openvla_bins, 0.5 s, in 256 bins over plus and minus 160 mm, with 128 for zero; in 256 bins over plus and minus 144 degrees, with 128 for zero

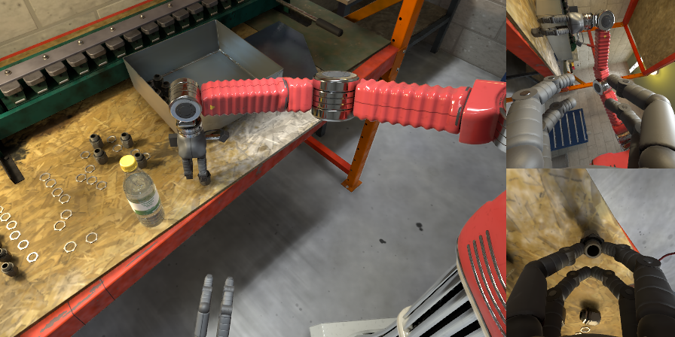R -149 8 971, -1 66 75, 11 74 -66, 18, tips 19 -14 145, 18 20 147, -18 6 146, -18 -6 146. L -64 218 671, 10 -88 47, 12 -46 -88, 40, tips 19 28 146, 18 -28 146, -18 -28 146, -18 28 146. Camera 816, -1 -62 -79

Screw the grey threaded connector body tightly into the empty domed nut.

128 128 128 128 128 128 69 128 118 129 128 137 129 128 139 129 128 117 129 128 128 128 128 128 128 80 128 128 128 128 128 128 128 128 128 128 128 128
